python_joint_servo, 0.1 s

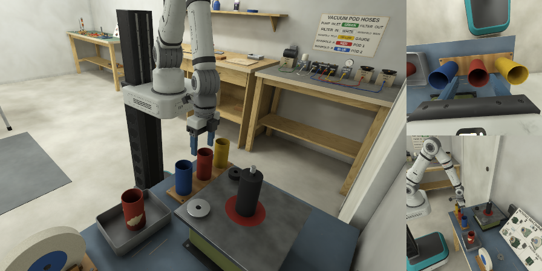R joints 29 31 127 0 21 -26, 419 -201 143, 1 0 -100, 6 100 0, 73. Torso joints 582. Base. Camera 791 -710 549, -51 70 -50, 79 61 5
arm.servo_j([0.509, 0.541, 2.223, 0.001, 0.369, -0.450])
arm.gripper.move(0.073)
torso.move(0.582)
base.move(0.000, 0.000, 0.000)

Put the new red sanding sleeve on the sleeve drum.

arm.servo_j([0.494, 0.558, 2.221, 0.001, 0.356, -0.435])
